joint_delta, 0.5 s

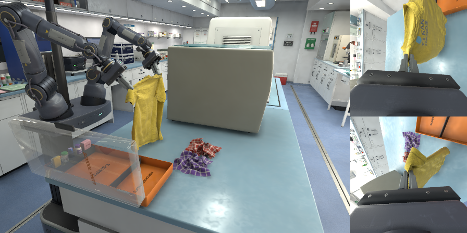R joints -17 11 -2 110 -26 22 102, 528 -121 355, 64 26 -72, -70 -17 -69, 3. L joints 9 9 16 105 8 29 -107, 530 150 383, 59 -43 -68, -75 1 -66, 4. Torso joints 596. Base. Camera 1077 -946 579, -35 87 -34, 93 38 2

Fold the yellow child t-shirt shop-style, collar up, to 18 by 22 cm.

R525543526389453471504498 L487555512378484471477497 B500500500
